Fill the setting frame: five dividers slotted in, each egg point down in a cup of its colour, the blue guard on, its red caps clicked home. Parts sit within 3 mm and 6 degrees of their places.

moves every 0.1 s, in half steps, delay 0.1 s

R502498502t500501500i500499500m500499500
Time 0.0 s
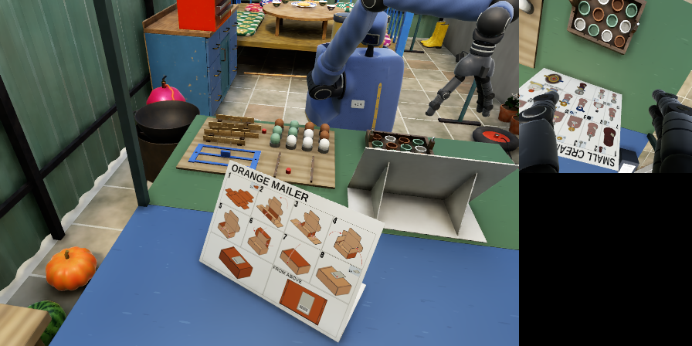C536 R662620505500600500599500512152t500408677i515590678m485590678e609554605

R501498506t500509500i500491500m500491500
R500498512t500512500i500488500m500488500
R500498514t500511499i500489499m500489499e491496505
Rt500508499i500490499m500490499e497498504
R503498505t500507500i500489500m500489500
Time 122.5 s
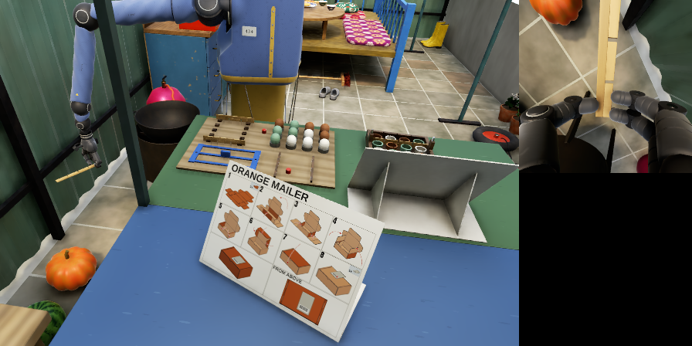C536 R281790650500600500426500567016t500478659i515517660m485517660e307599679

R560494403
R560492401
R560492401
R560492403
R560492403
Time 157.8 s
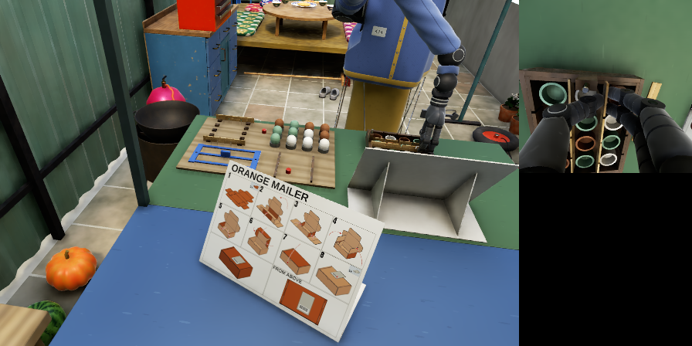C536 R671683551495599487484487402001t500487676i515510678m485509678e602523595

R502464500i500504500
R498438498i500504500m500505500
R493422495500502500500t500499500i500503500m500505500
R479420482502508500500t500499500i500503500
R466432472502516500500t500498500
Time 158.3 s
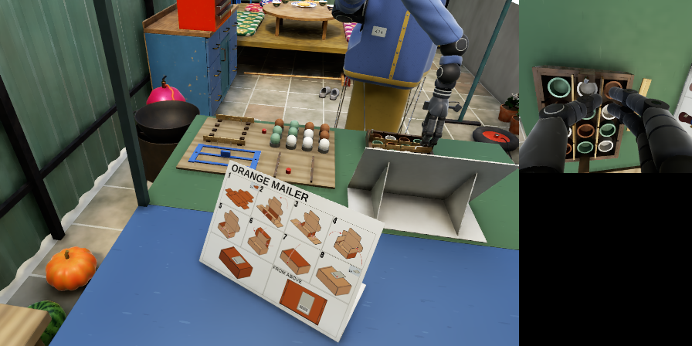C536 R670670550495599487483486402010t500483676i515516677m485516678e599513600

R468454472504526499500
R478476478504536499500
R484490485504540499500
R486492485503538496500
R486494487503538496500
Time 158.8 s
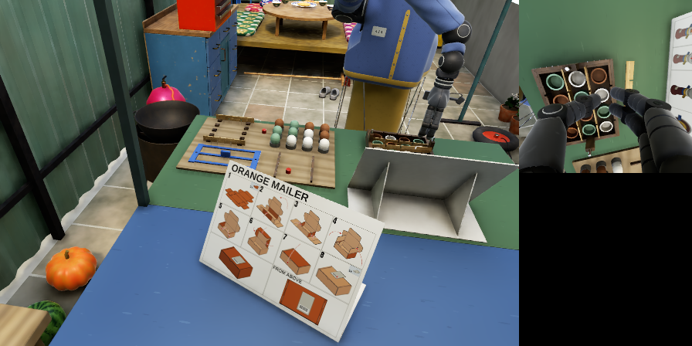C536 R663662544493599492456490411014t500481676i515517677m485517678e592513601

R484494487503540496500
R484496487502540498500
R484496485503538496500e483518493
R486496485503538496500e481520493
R486496487503538496500
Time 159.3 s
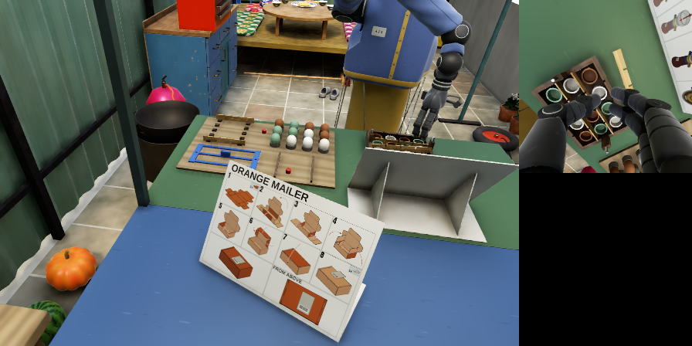C536 R659661540495600496430494429014t500481676i515517677m485517678e588517600

R484496487503538496500
R484496485501538496500
R484496487501538496500
R484496487501536496500
R484496487501530496500
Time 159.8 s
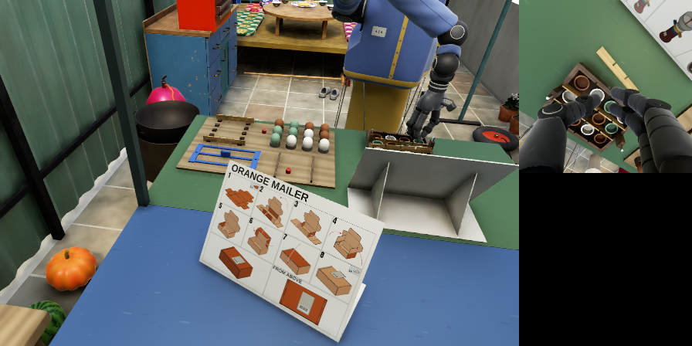C536 R655661536498600500410498457014t500481676i515517677m485517678e581522598

R486498485500524498500
R486496485500516500500
R486496487500510500500
R491496492
hold
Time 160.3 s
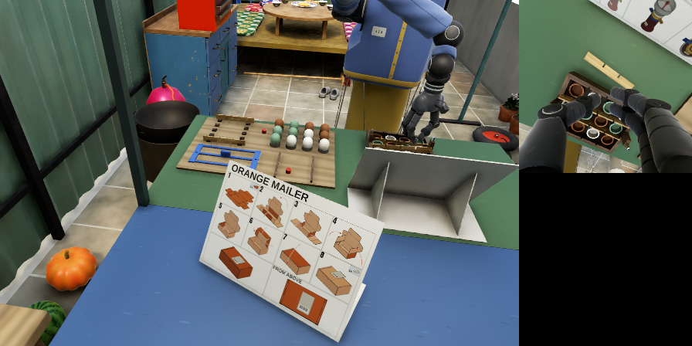C536 R651660532500600500403500475014t500481676i515517677m485517678e576525598

hold
hold
Rt500496502i500504502m500504502
Rt500480507i500521506m500521506
Rt500457507i500547506m500541506
Rt500439500i500556501m500560500
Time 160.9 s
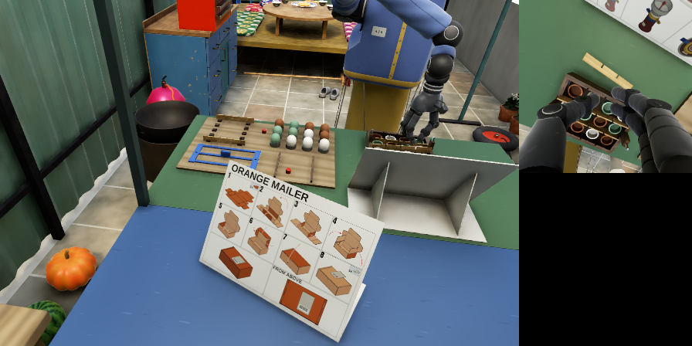C536 R650660532500600500403500476025t500475679i515523680m485523680e576525598

Rt500449495i500553495m500549496
Rt500470494m500534494
Rt500485495m500517495
Rt500492497
Ri500502499
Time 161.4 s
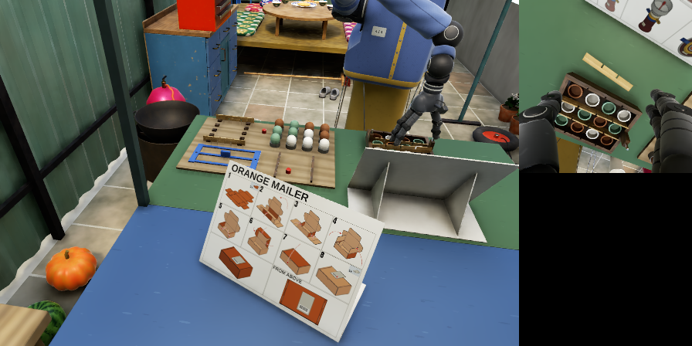C536 R650660532500600500403500476152t500410678i515589679m485588679e576525598

R503502507t500508500i500493499m500492500
R506506513500502502500t500513500i500489499m500488500
R509510520499504504500t500512500i500489499m500488500
R508512522497504506500t500509499i500489499m500489499
R508512522497502506500t500507500i500488500m500489500
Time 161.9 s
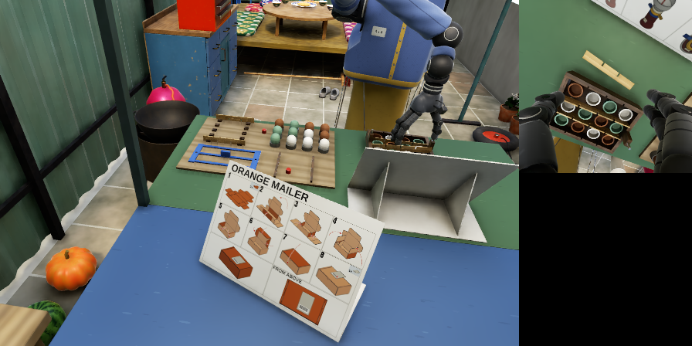C536 R651662534498600500403498477135t500420677i515578678m485577678e576526598

R508510524499502506500t500507500i500495500m500495500
R506510521499504506500t500506500i500494500m500495500
R506512521t500503500i500499500m500499500
R508512524499502504500t500502501i500492501m500492501
R508512524499502506500t500499500i500498500m500498500
